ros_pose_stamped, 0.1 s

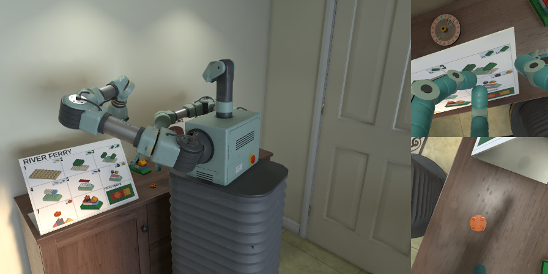R 453 -39 114, -4 47 -88, 90 -36 -23, 142, tips 0 -82 147, 70 41 147, -70 40 147. L 525 109 326, 49 -11 -87, -8 -99 8, 31, tips 0 48 147, 10 -6 146, -9 -5 147. Base. Camera -529 969 728, 52 -79 -32, -83 -55 1
right_pose: {position: {x: 0.4529, y: -0.0389, z: 0.1143}, orientation: {x: -0.817, y: -0.523, z: -0.115, w: 0.214}}
right_gripper: {position: 0.1421}
right_thumb: {thumb_x: 0.0000, thumb_y: -0.0820, thumb_z: 0.1466}
right_index: {index_x: 0.0702, index_y: 0.0406, index_z: 0.1469}
right_middle: {middle_x: -0.0700, middle_y: 0.0405, middle_z: 0.1469}
left_pose: {position: {x: 0.5246, y: 0.1089, z: 0.3257}, orientation: {x: 0.965, y: -0.026, z: 0.255, w: 0.048}}
left_gripper: {position: 0.0307}
left_thumb: {thumb_x: 0.0000, thumb_y: 0.0484, thumb_z: 0.1467}
left_index: {index_x: 0.0099, index_y: -0.0062, index_z: 0.1463}
left_middle: {middle_x: -0.0087, middle_y: -0.0049, middle_z: 0.1467}
base: {forward: 0.0000, left: 0.0000, turn_left: 0.000}

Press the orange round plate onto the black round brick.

right_pose: {position: {x: 0.4409, y: -0.0412, z: 0.1081}, orientation: {x: -0.803, y: -0.559, z: -0.105, w: 0.181}}
right_gripper: {position: 0.1390}
right_thumb: {thumb_x: 0.0000, thumb_y: -0.0725, thumb_z: 0.1466}
right_index: {index_x: 0.0651, index_y: 0.0375, index_z: 0.1464}
right_middle: {middle_x: -0.0649, middle_y: 0.0374, middle_z: 0.1464}
left_pose: {position: {x: 0.5246, y: 0.1088, z: 0.3257}, orientation: {x: 0.965, y: -0.026, z: 0.255, w: 0.048}}
left_gripper: {position: 0.0305}
left_thumb: {thumb_x: 0.0000, thumb_y: 0.0481, thumb_z: 0.1467}
left_index: {index_x: 0.0097, index_y: -0.0062, index_z: 0.1462}
left_middle: {middle_x: -0.0083, middle_y: -0.0047, middle_z: 0.1466}
